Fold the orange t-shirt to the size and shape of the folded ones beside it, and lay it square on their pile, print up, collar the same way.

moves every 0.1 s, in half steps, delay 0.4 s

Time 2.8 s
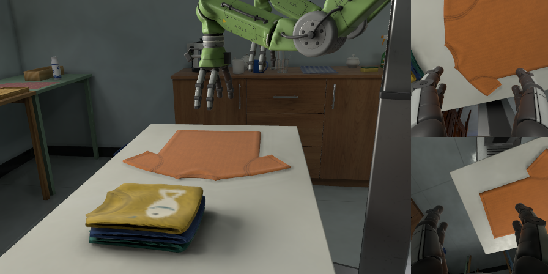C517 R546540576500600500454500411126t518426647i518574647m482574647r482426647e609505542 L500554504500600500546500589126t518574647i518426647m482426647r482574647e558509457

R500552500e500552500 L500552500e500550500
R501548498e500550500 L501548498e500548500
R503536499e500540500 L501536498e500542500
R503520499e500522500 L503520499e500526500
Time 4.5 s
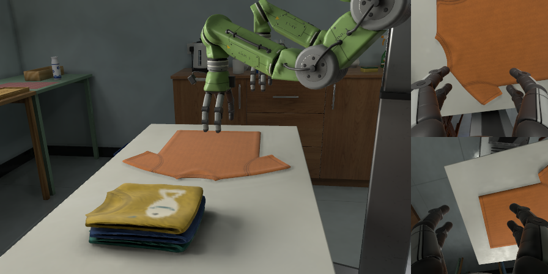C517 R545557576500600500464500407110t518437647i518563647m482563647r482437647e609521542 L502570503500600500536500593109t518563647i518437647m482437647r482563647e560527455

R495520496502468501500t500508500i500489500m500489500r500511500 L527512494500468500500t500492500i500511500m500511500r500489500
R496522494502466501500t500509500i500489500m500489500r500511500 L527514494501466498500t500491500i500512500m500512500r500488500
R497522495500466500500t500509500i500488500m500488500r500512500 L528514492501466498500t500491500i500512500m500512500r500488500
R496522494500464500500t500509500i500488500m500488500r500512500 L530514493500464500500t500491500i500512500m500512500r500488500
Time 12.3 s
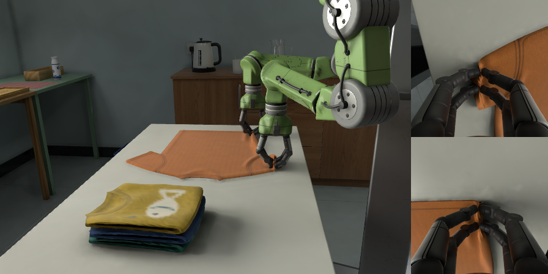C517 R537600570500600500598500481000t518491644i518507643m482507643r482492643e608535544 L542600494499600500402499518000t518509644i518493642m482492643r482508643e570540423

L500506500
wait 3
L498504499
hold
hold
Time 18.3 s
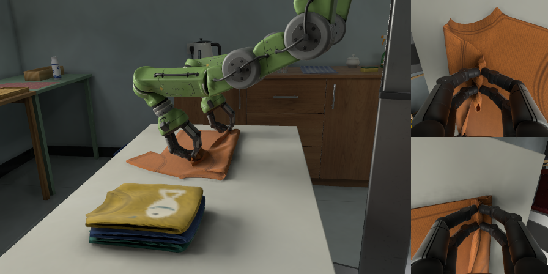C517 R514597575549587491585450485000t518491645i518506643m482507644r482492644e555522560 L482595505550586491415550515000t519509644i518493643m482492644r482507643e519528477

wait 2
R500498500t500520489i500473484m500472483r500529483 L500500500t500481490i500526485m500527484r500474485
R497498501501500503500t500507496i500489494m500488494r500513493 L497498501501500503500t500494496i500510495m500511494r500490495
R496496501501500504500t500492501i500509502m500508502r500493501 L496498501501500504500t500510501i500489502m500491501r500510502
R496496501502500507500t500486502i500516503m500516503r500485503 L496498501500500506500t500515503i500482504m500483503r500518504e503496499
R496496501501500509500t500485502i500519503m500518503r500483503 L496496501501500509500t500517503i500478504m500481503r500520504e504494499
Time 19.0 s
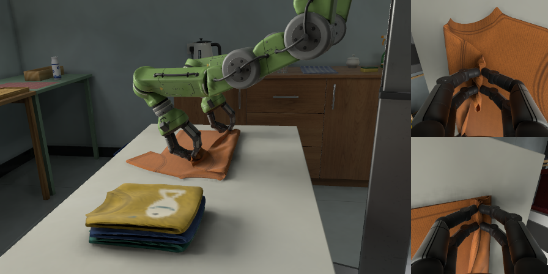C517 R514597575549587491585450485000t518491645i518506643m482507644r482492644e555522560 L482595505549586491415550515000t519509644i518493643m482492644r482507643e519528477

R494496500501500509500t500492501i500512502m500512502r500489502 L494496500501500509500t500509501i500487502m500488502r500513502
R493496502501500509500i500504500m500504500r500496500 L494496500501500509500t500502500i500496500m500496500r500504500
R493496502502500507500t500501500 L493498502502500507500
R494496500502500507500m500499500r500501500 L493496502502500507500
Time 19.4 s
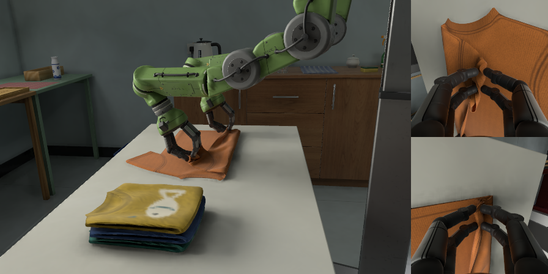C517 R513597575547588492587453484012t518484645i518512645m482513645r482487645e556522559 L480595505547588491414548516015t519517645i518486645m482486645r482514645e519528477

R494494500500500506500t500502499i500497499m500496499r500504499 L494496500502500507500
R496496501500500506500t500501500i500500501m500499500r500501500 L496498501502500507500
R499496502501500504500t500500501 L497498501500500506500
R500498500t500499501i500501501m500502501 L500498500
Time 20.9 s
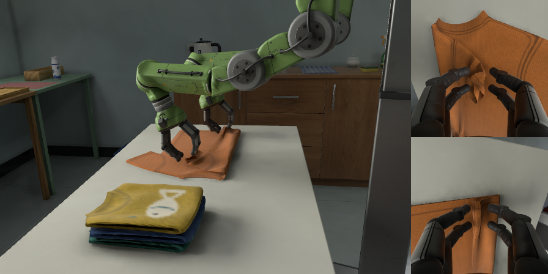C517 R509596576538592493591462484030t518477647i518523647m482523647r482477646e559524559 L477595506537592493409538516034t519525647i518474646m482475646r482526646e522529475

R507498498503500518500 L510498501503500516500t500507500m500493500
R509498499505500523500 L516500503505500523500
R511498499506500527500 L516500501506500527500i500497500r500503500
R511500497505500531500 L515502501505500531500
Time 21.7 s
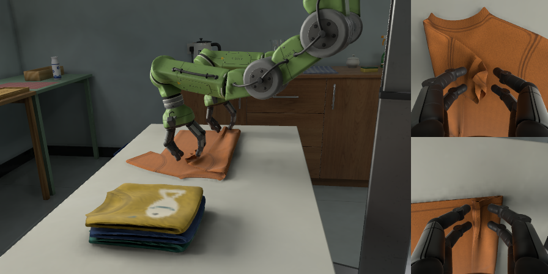C517 R510596575520598496596479483030t518477647i518523647m482523647r482477646e569529556 L479595506521598496404521518047t519532647i518468646m482468646r482532647e532534472

R504504499503500522500 L506506500503500522500
R504504499502500520500 L506506500505500518500
R504504499503500516500 L502504501503500516500
R496502501 L493502502
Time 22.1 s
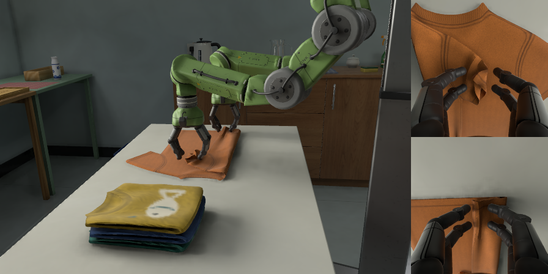C517 R511596575500600500598500482030t518477647i518523647m482523647r482477646e583535552 L480596507500600500402500518048t519532647i518468646m482468646r482532647e544539466

R489502501 L485500501
R484500503 L479500501
R484500503 L478500503
R485498501499500502500 L480500504
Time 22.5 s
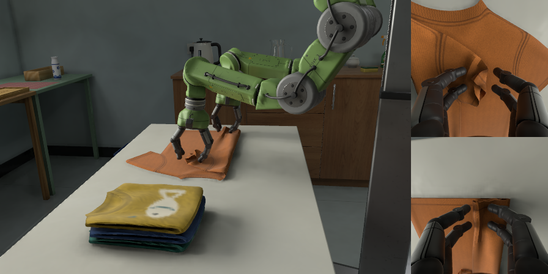C517 R511597575487599502598513482030t518477647i518523647m482523647r482477646e592537549 L480597507488599502402487518048t519532647i518468646m482468646r482532647e551542462

R487498502 L480498504
R487498502 L480496504
R485498501 L480498504
R485500501 L480498504
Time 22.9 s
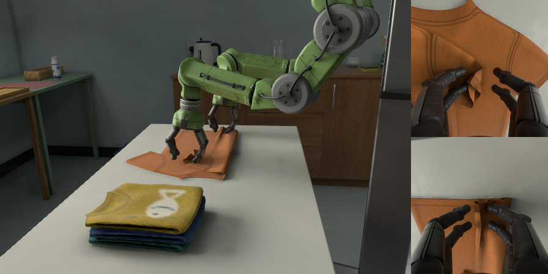C517 R508597576487599502598513482030t518477647i518523647m482523647r482477646e589537550 L476598508488599502402488518048t519532647i518468646m482468646r482532647e548542464

R484498503 L478500503
R487500502 L478498503
R485498501 L480498504
R487498502 L480498502
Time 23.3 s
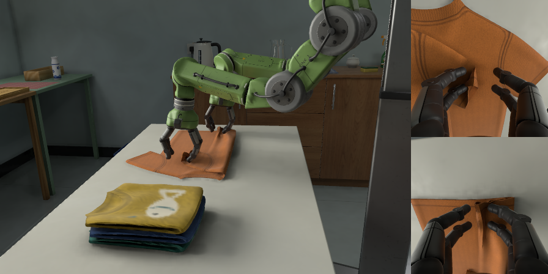C517 R504597576486599502597514482030t518477647i518523647m482523647r482477646e587537551 L472598509488599502402488518048t519532647i518468646m482468646r482532647e544541466

R484498503 L480498502
R486500504 L480498504
R487498502 L480498504
R493498502
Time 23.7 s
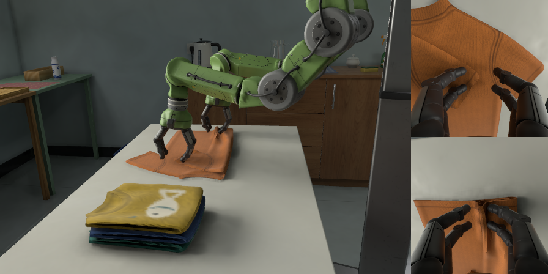C517 R501597577487599502597514482030t518477647i518523647m482523647r482477646e583537552 L467597510488599502402487518048t519532647i518468646m482468646r482532647e541541468

R498498499
L503500499
hold
hold
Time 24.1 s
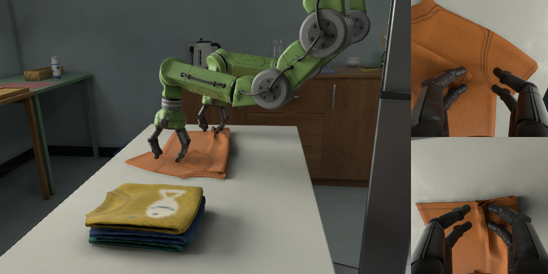C517 R498597578487599502598514482030t518477647i518523647m482523647r482477646e580536553 L462597511488599502402487518048t519532647i518468646m482468646r482532647e537540470

R491492501501500498500 L494492500t500497500i500503500m500502500r500497500
R482486503 L485484501501500498500t500495500i500505500m500504500r500495500
R473480506499500496500 L476478503499500496500t500495500
R468482507 L470478503499500496500t500496500i500505500m500504500r500495500
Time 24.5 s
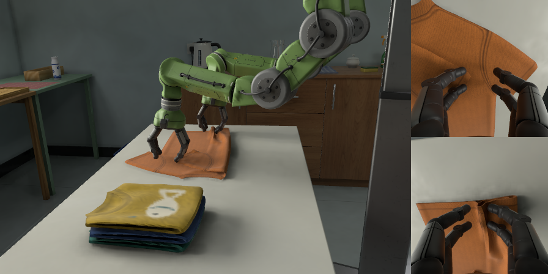C517 R498597578486599502597514482030t518477647i518523647m482523647r482477646e580536553 L462598511488599502402487518048t519532647i518468646m482468646r482532647e536540470

R460480508499500496500 L463478503499500496500m500504500
R455484509498500493500 L459482504499500496500t500495499i500507499m500507499r500493499
R449486509498500493500 L456484505498500493500t500499500i500501500m500501500r500499500
R446490510499500491500e461486510 L454490504497500491500m500501500e439460525
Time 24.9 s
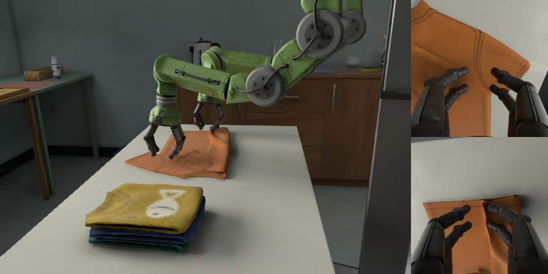C517 R493594579489599502598511482030t518477647i518523647m482523647r482477646e576535554 L459595511489599502402489518039t519527647i518472646m482471646r482528647e533539471

R446492510499500491500e427466518 L451492503499500491500m500499501e462472515
R449492509499500491500 L453492504499500491500e439466520
R455492509498500493500 L458494505498500493500e443466519
R464494507499500496500 L467494506499500496500e453466516
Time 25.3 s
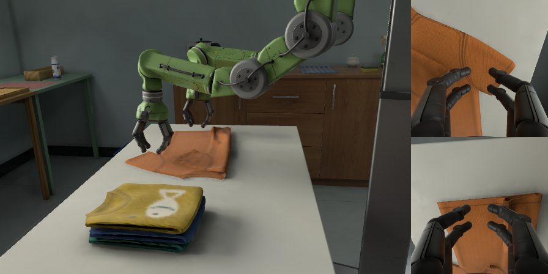C517 R485592580493600501598507482030t518477647i518523647m482523647r482477646e564530557 L451592512493600501402493518030t519524646i518477646m482476646r482523646e524534475

R482496505 L485498501
R496496501 L496494501500500500500
hold
hold
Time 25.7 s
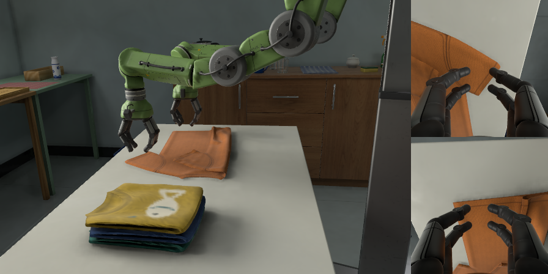C517 R473591582500600500598500482030t518477647i518523647m482523647r482477646e549523561 L440591513500600500402500518033t519525647i518475646m482475647r482525646e511527480

R492502499500498500500t500503500i500498500m500497500r500502500 L499502497500498500500
R480506498500496500500t500504499i500495499m500496499r500504499 L495506496500496500500
R472508495500494500500t500508497i500489496m500489497r500511497 L492510493500494500500
R472510495500494500500t500502500i500498500m500498500r500501500 L492512493500492500500
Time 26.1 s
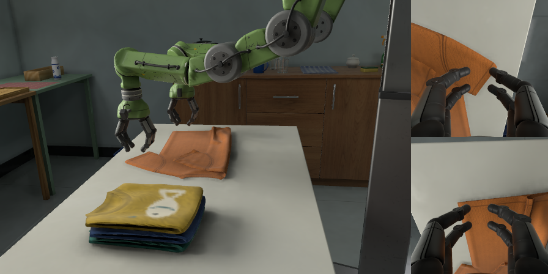C517 R472591583500600500598500482030t518477647i518523647m482523647r482477646e546521562 L439590513501600500402501518033t519525647i518475646m482475647r482525646e508525480

R477510495499492502500t500498501i500502501m500502501 L494510494499492502500
R484512497499492502500i500505502 L499512496499492502500
R494514498r500498501 L501514496
R500514500 L503514499502498501500
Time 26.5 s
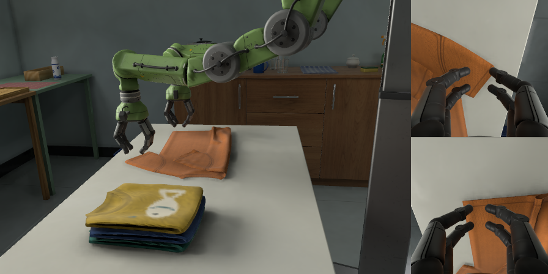C517 R467593582501600500599499485017t518483645i518516645m482516645r482483645e542518562 L437592512501600500401501515033t519525647i518475646m482475647r482525646e507525480

R504514499 L502516501
R503512499 L502514501
R503512499 L502512501
R502508501 L503510499
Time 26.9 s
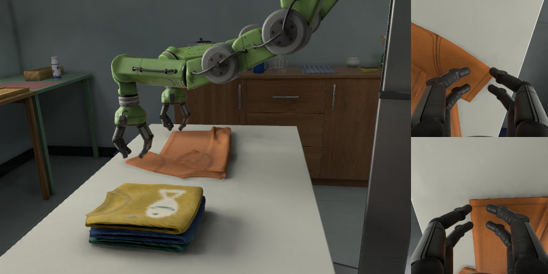C517 R464595582501600499599499489024t518480647i518520646m482520646r482480646e537515563 L436595511501600499401501511033t519525647i518475646m482475647r482525646e507525480

R504506499
L503500499
hold
hold
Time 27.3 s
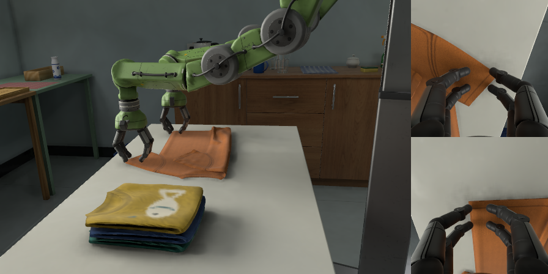C517 R463599581500600499599500489024t518480647i518520647m482520646r482479647e536515563 L436599512501600500401501510033t519525647i518475646m482475647r482525646e506526480

hold
hold
R504496499
R506496500
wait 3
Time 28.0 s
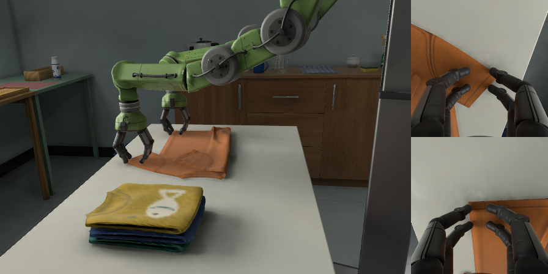C517 R464599581500600500599500489024t518480647i518520647m482520646r482479647e536515563 L436599511501600500401501510033t519525647i518475646m482475647r482525646e506526480

hold
R503500499 L502500501
R503502499 L502504501
R504504499 L503506499
R504506501 L503506499
R504506501
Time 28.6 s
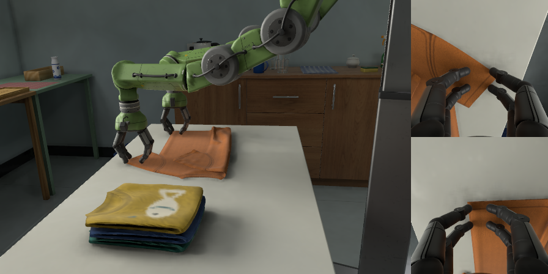C517 R464599582500600500599500489024t518480647i518520647m482520646r482479647e536516563 L436599511501600500401501511033t519525647i518475646m482475647r482525646e506526480

hold
R503506499500498500500 L503506499
hold
Li500499501
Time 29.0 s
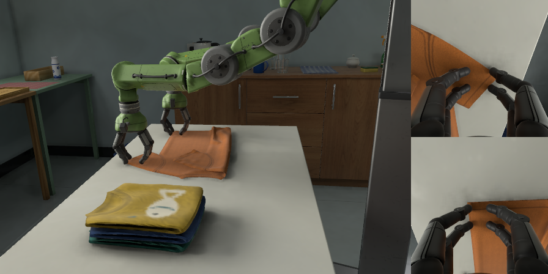C517 R464600582500600500599500489024t518480647i518520646m482520646r482479647e536516563 L436600511501600500401500511033t519525647i518475646m482475647r482525646e506526480

hold
Ri500501501m500501501
hold
hold
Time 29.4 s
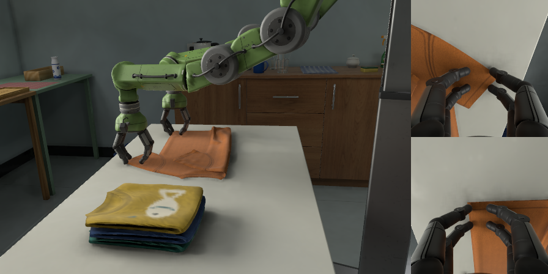C517 R464600582500600500599500490024t518480647i518520646m482520646r482480647e535515563 L436600511501600500401501511033t519525647i518475646m482475646r482525646e506526480

R504506499t500502499i500498499m500497499r500503499 L504506499t500497499i500503499m500503499r500497499
R506506500t500507498i500491497m500491497r500509497 L507506498t500491498i500512497m500512497r500488497
R509504499t500513495i500482493m500482493r500518493 L509506499t500483494i500523491m500524491r500476491
R509504499t500518492i500475488m500475488r500526488 L509504499t500476489i500533484m500534484r500466484
R509502499t500520490i500473485m500473485r500528485 Lt500478489i500530484m500530484r500470484
Rt500514493i500480490m500479489r500522489 L509500499t500486494i500518492m500521490r500479490
R509500499t500517492i500477488m500475487r500525487 L511500499t500485494i500520491m500523489r500477489
R509502499r500525486 L511502499
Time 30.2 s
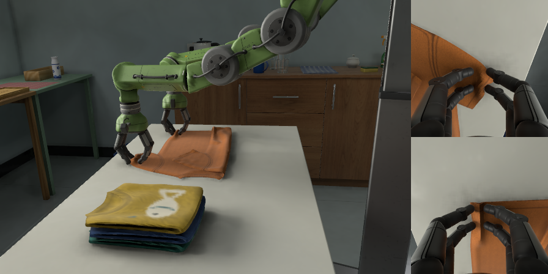C517 R464600582500600500600500490009t518487644i518512643m482512644r482488644e536516563 L437601511501600500401501511013t519516644i518486643m482486643r482514643e507527480

R509504499t500519490i500474485m500472484r500527484 L509504499t500481491i500524487m500527485r500473485
R509506499t500520489i500473484m500471483r500529482 L509506499t500480490i500525486m500528484r500472484
R509506499 L509506499t500479489i500526484r500472483
Rt500521489 L509506497m500529483r500471483
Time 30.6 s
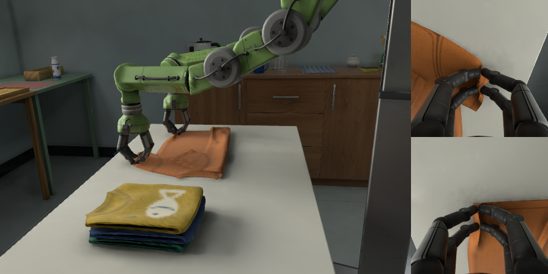C517 R465601581500600500600500490000t518491643i518507642m482508642r482492643e537517563 L438601511501600500401500510000t519510643i518494641m482492642r482508642e508528480

Rm500471482 L509508497i500527484
hold
Ri500472483 Lm500529482r500470482
Rr500530482 Lt500478488
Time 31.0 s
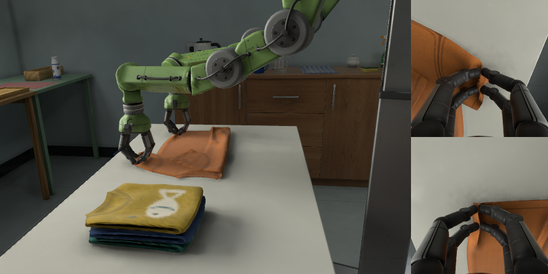C517 R466601581500600500600500490000t518491643i518506642m482508643r482492643e538518563 L439601511500600500401500511000t519510644i518494642m482492643r482508643e509528480

L506506500
hold
Li500527483
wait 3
R509502499 L505498497
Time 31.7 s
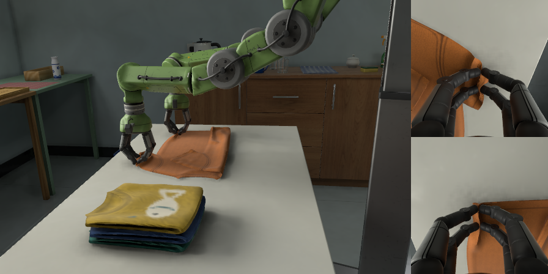C517 R466601581500600500600500490000t518491644i518507642m482508643r482492643e538518563 L440601511500600500401500511000t519510644i518494642m482492643r482508643e510528479

R509498499499502497500 L507490498499500497500
R506494500m500470482 L507480498m500530482
R504492499 L506474500
R506488500t500522488r500530481 L509472499
R507486498m500470481 L511470499r500469481
R509486499i500471482r500531481 L515472499m500530481
R509488499 L518472497
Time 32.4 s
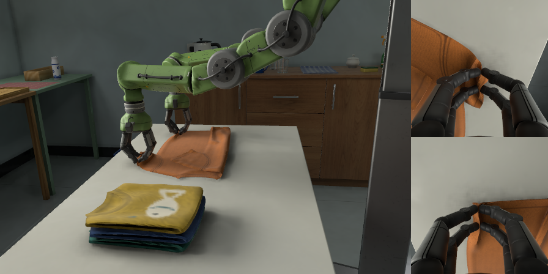C517 R466600581501600500599499489000t518491644i518507642m482508643r482492643e539518563 L440599511501600500401501510000t519509644i518494642m482492643r482508643e510528479

R509490499501500503500 L521470499499500502500t500478488
R511488499501500504500m500469481 L526470498501500504500
R515488499501500509500 L532470498501500509500i500528483
R515488499500500513500 L535470495501500511500t500477487
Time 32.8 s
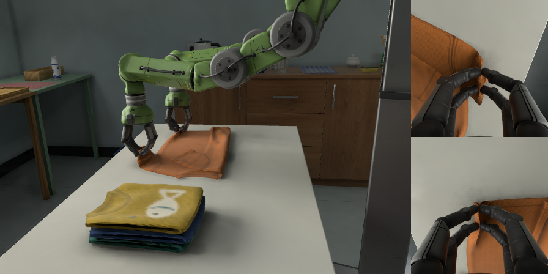C517 R467598581501600499599499489000t518491644i518507643m482508643r482492643e540519562 L442593511501600500401501510000t519509644i518494642m482492643r482508644e512528479

R518490497502500513500r500531480 L540474494500500513500m500531481r500469480
R518490497502500513500 L544476495500500513500i500528482
R520492498502500513500 L547480496502500513500
R521492499501500515500 L550484495502500513500
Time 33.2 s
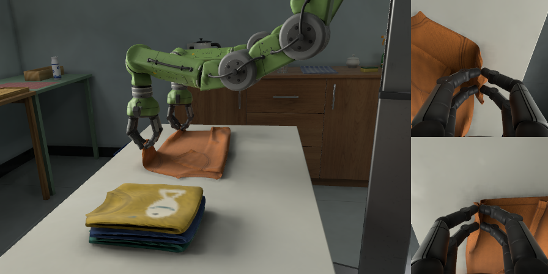C517 R468596581498600500599502489000t518491644i518507643m482508644r482492644e545522561 L446588510498600500401498510000t518509644i518494642m482492643r482508644e519530476

R521494499501500515500t500522487 L552488494502500513500
R521496499501500515500 L554490494500500513500
R522498497501500515500 L552494494501500515500
R522498497501500515500 L552498494501500515500
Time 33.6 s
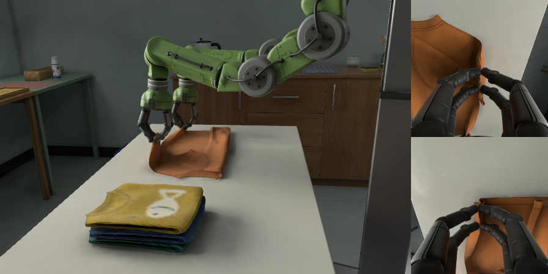C517 R472594581488599501599513489000t518491644i518507643m482508644r482492644e554528559 L455582509487599501401487510000t519510645i518495642m482492644r482508644e530533472

R522500497501500515500 L552504494502500513500
R520500498501500515500 L551506493502500513500r500468480
R518502497502500513500 L548510495502500513500
R518504497502500513500 L546514494501500515500
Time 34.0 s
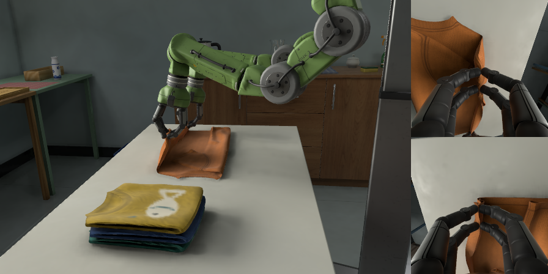C517 R476593580477597502597524490000t518491644i518507643m482507644r482492644e565534557 L465580508476597502403476510000t519509645i518495642m482492644r482508644e543537466

R518504497501500515500 L542518495501500515500
R515504499501500515500 L537520495500500513500
R513506498502500513500 L533520496501500511500
R511506497502500513500 L528522497503500511500
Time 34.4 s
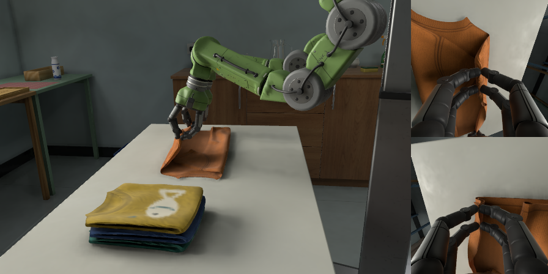C517 R479593580467594503594533490000t518491644i518507643m482507644r482492644e574538555 L475581507467594504406467510000t519509645i518495642m482492644r482508644e555540459

R511506499500500513500 L524524497503500511500
R509506499501500511500r500532479 L520522498503500511500
R506508500501500511500 L515520499501500511500
R506508500501500511500 L513520498501500511500
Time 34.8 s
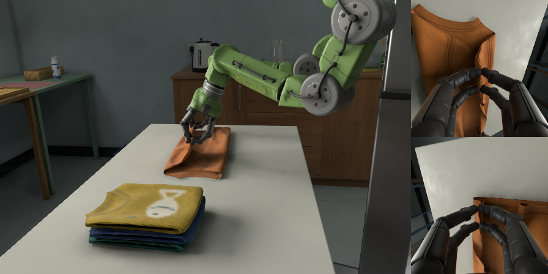C517 R482594580458590504590543490000t518491644i518507643m482507644r482492644e582541553 L483585506458591504410458509000t519509645i518495642m482492644r482508644e564541451

R504508499501500509500 L511518497501500509500
R503506499502500507500 L509516499502502507500
R503502497502500507500 L504514499502502507500
R503500497503500505500 L504514499500500506500
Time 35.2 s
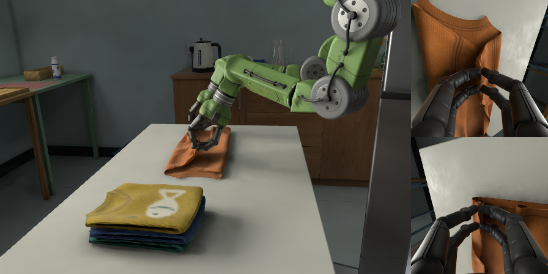C517 R483596579451587505586550491000t518491644i518507643m482507643r482492644e587543551 L487590506451587505413451509000t519509645i518495642m482492643r482508644e567541445

R503496497503502505500 L503510499500500506500
hold
R503498499500500500500 L503502499
hold
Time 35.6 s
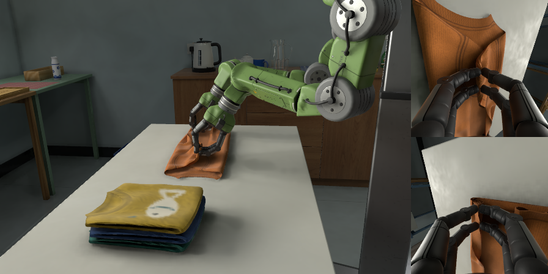C517 R484597579447584506584554491000t518491644i518507643m482507643r482492644e590548550 L488593506447584506416446509000t519509645i518495642m482493643r482508644e569542442

hold
R502498501
hold
hold
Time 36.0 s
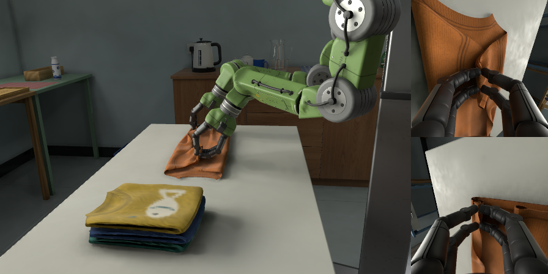C517 R484597579445583507582556491000t518491644i518507643m482507643r482492644e591549550 L488595506444583506418444509000t519509645i518495642m482493643r482509644e569542441

hold
Re503506499
Re503506499
hold
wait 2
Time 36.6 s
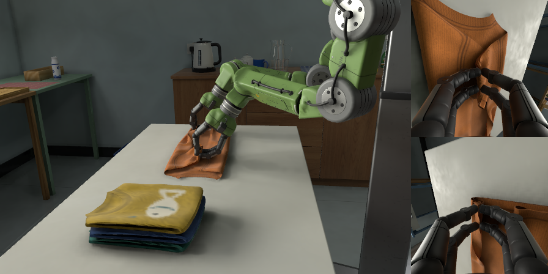C517 R484597579445583507583556491000t518491644i518507643m482507643r482492644e591549550 L488595506444583506418444509000t519509645i518495642m482493643r482509644e569542441

hold
hold
hold
hold
hold
hold
hold
Li500529482r500467479
hold
hold
Li500529481m500531480
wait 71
Lt500477487
hold
hold
hold
hold
hold
hold
hold
hold
hold
hold
R504500501495498488500 L504498499500500487500
R507498504493498475500t500516491i500479488m500478487r500524486 L506496500497500476500t500483491i500521488m500523487r500475486
R505496504494498467500t500502499i500497499m500496498r500506497 L506498500496498467500t500498498i500503499m500505498r500494497
R504498499495500465500t500490502i500512504m500511503r500490502 L504500499497500465500t500510501i500487503m500489502r500510501
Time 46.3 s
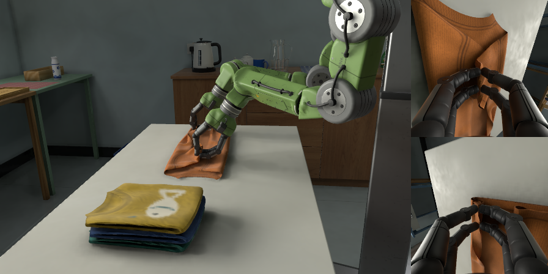C517 R484597579445583507583556491000t518491644i518507643m482507643r482492644e591549550 L488595506444583506418444509000t519509645i518495643m482493643r482508644e569543441

R503496499495500463500t500488502i500515504m500514503r500487502 L504498501497500465500t499512502i500484504m500486503r500513502
R504494499495500463500t500488502i500516503m500516503r500485502 L504498499497500465500t499512502i500483503m500485503r500514502
R505494497495500463500t500495501i500507501m500508501r500493501 L504498499497500465500t500505501i500492501m500493501r500507501
R505496497497500463500m500502500 L505498497495500465500i500498500r500502500
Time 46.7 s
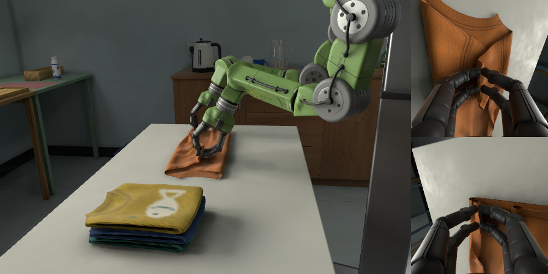C517 R485597580457590504590543491000t518491644i518507643m482508644r482491644e584548552 L489595506456590504411456509000t519509645i518494643m482492644r482509645e567542445

R503494499497500463500t500501500i500499500r500501500 L504496499495500465500m500501500r500499500
R500494500495500463500t500503499i500496499m500495499r500504499 L502496501497500465500t500499500
R498494499495500465500t500507498i500491497m500490497r500509497 L500496500497500465500
R496494499497498465500i500492498m500492498r500507498 L498496499494500467500
